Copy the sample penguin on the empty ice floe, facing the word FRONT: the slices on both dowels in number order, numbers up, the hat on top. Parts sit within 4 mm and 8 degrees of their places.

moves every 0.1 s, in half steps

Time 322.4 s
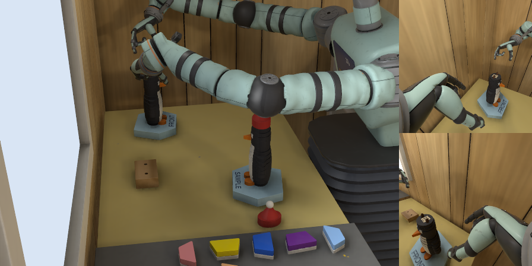C527 R453647689521577440406500467041t513502605i513576606m506536562e537626713 L465641604529578556589500454046t513501605i512421605m505463562e535621530

L533514385490562508500
L543528387490556508500e502526496
L552544393492548506500e508542480
L560558401494540504500
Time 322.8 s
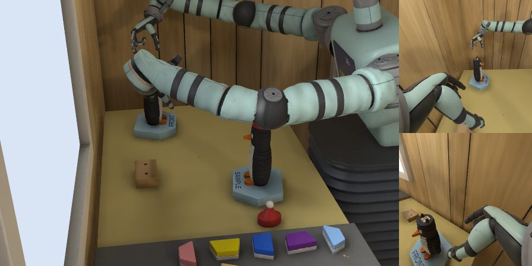C527 R453647689521577440406500467041t513502605i513576606m506536562e537626713 L473647579543583536563501422046t513501605i512421605m505463562e537628525

L564564409494534504500
L570568416496528504500
L576568420496524504500
L582566422496520502500
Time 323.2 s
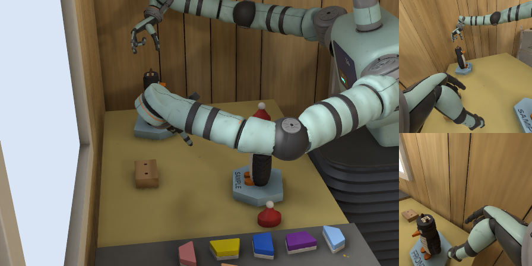C527 R453647689521577440406500467041t513502605i513576606m506536562e537626713 L487662560545586523545501411046t513501605i512421605m505463562e546638510

L588562426498518500500
L592558430500514500500
L598552434500508500500
L601550436500506498500
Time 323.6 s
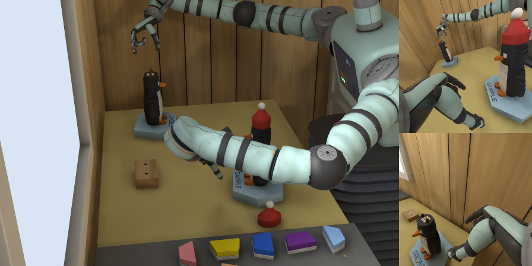C527 R453646689521577440406500467041t513502605i513576606m506536562e537626713 L506675544546587518537501407046t513501605i512421605m505463562e563646494

L605550438500504498500
L603548442
L595550448
L581550456
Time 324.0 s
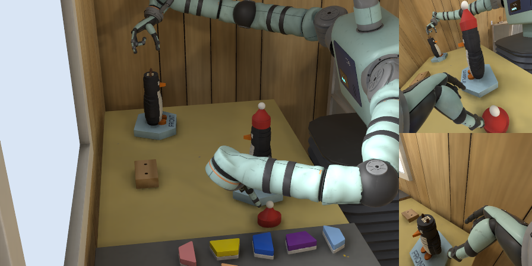C527 R453646689521577440406500467041t513502605i513576606m506536562e537626713 L528686531546587518535501406046t513501605i512421605m505463562e584647482

L553542471
L528532485
L512516494
hold
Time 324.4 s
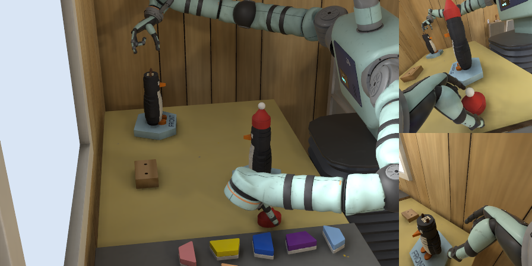C527 R453647689521577440406500467041t513502605i513576606m506536562e537626712 L535694527547587518535500406046t513501605i512421605m505463562e591649480

hold
hold
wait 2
L500498504
hold
